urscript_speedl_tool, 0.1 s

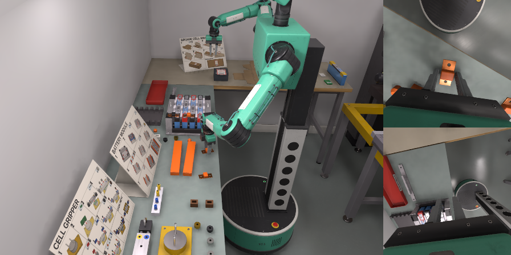R 161 706 2036, 1 100 0, 100 -1 -4, 26. L 105 1042 1359, 0 100 0, 30 0 -96, 41. Base. Camera 1056, 1 55 84, 100 -1 0

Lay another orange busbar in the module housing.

speedl(in_tool([0.000, 0.000, 0.000, 0.00, 0.00, 0.00]), a=5) # right
rq_move(195) # right
speedl(in_tool([-0.001, 0.005, -0.002, 0.07, 0.00, 0.01]), a=5) # left
rq_move(215) # left
set_base([0.000, 0.000, 0.00])
